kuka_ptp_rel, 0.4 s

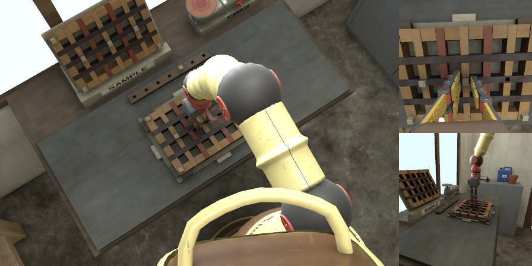R joints -20 27 45 86 0 22 -5, 521 180 68, -1 0 -100, 42 -91 0, 22. Torso joints 410. Camera 73 235 1479, 28 -3 -96, -15 -99 -1

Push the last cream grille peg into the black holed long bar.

PTP_REL {A1 0.18, A2 -1.69, A3 -1.41, A4 0.34, A5 -0.17, A6 2.78, A7 -0.04}
GRIP(26.5)
